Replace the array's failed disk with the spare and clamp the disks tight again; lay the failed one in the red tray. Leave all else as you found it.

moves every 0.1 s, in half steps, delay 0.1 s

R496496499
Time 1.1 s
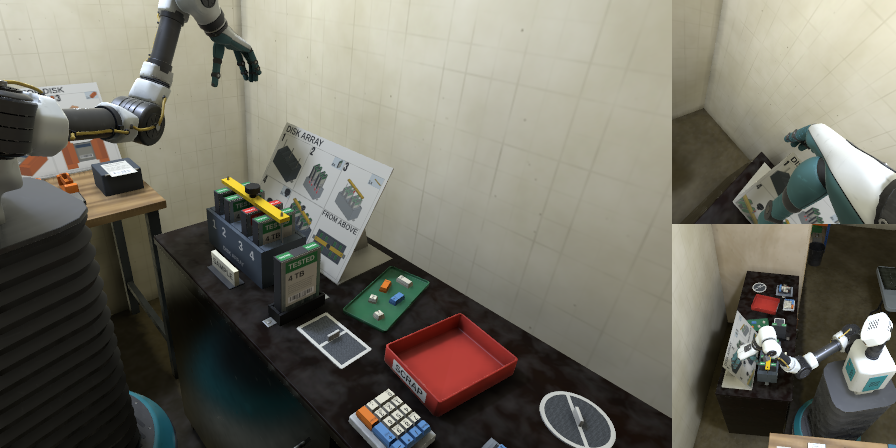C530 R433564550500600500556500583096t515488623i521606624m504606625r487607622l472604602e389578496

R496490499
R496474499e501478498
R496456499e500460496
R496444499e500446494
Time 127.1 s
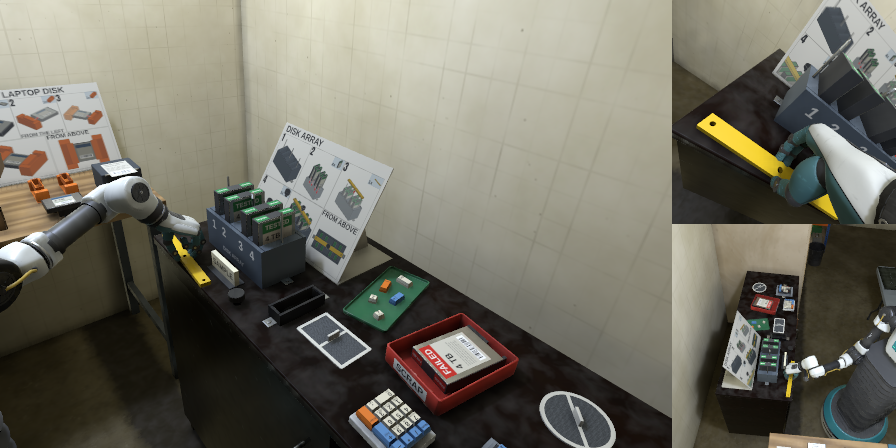C530 R413658482500600500579500561020t516529624i524564625m508564625r490540561l479540555e358618395

Rt502529489i498487496m498486494l500500498
R497494498t502525491i498489496m499487495r500501498l500501498
R497478498t502523492i498490497m499488495
R498456499t501522493m499489496r500501498l500501499
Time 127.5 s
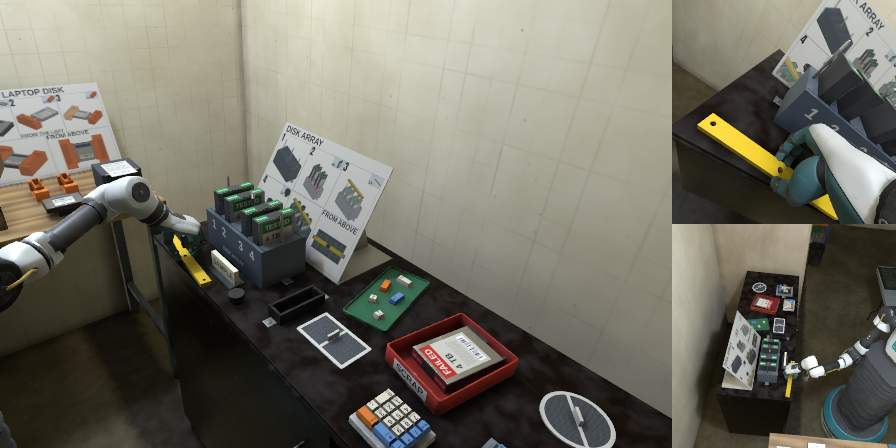C530 R413657481500600500579500561021t515529624i523564625m506564625r490540558l479540552e358618395

R506438499503498500500t501523492m499488495r499501499l500501499
R516428495504498498500t502526491i499488496m499487494
R532414491506498495500t502527490m500486494r499501499l500501499
R542402487510498493500t502530488i498486495m500485493r500502499
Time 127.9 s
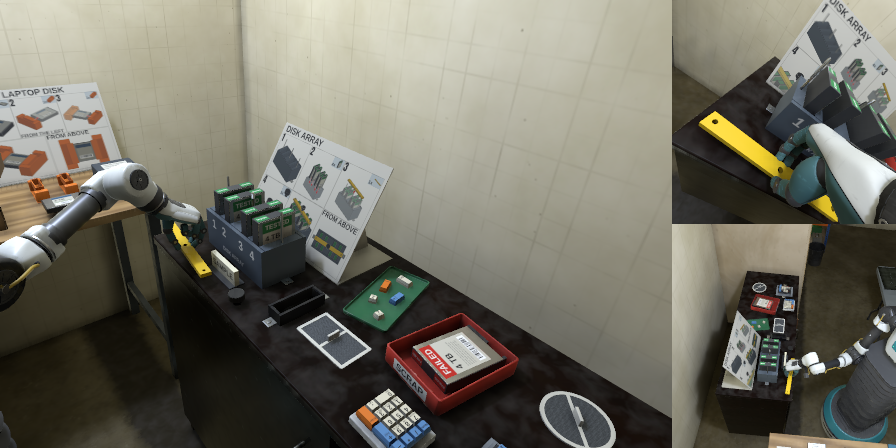C530 R415646481501600502578498562021t515529624i524564625m506564625r490541557l478541551e361617396

R548396486512498491500
R552394487510498493500
R558396493509498494500t503531488m498484493
R564402501505498496500
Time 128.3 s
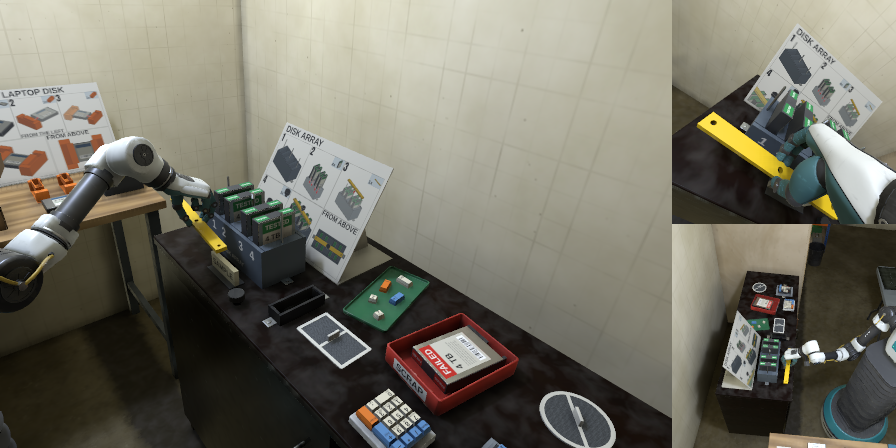C530 R426625479506599509577489563020t515529624i523564625m507564625r490543556l478542551e371615397

R576416512501498498500
R586432525495498504500
R588456536490498507500t502530488m500485493
R586472542486498509500
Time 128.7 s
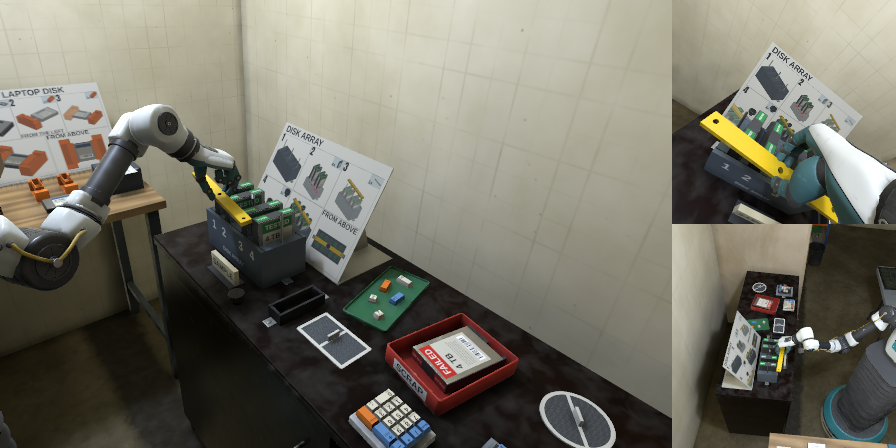C530 R442611483505600508576491564020t515529624i523564625m505563625r490543556l478542551e387602405

R565492536487498508500
R542502524492498504500
R517506510496498502500
hold
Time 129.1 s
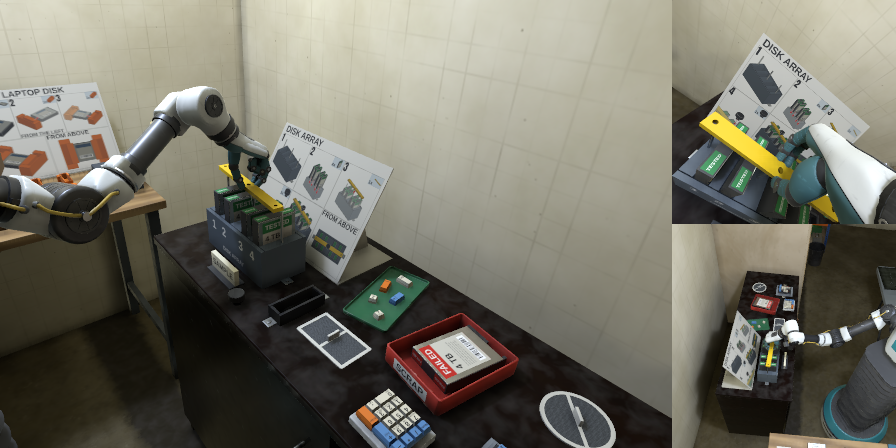C530 R455610489500600500576500565020t515529624i523564625m505563625r490543556l478542551e392591413

hold
hold
hold
hold
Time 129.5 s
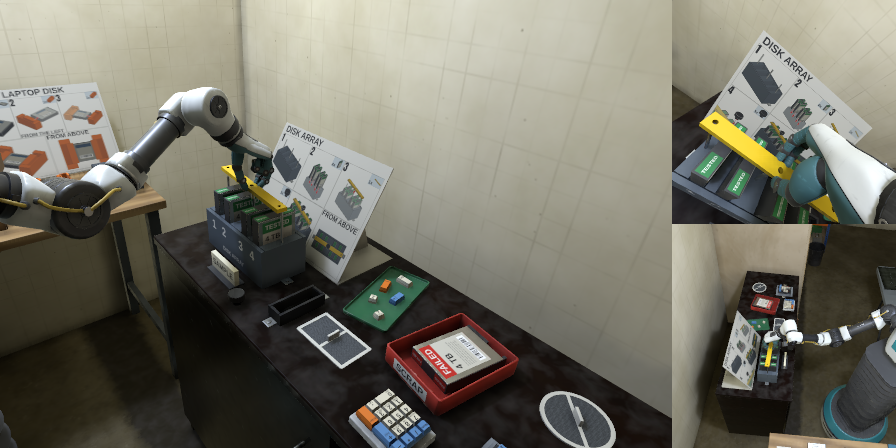C530 R455610489500600500575500566020t515529624i523564625m505563625r490543556l478542551e392591413

hold
R498496499500500497500
R499500502499498494500
R499504502498496493500
R497506500
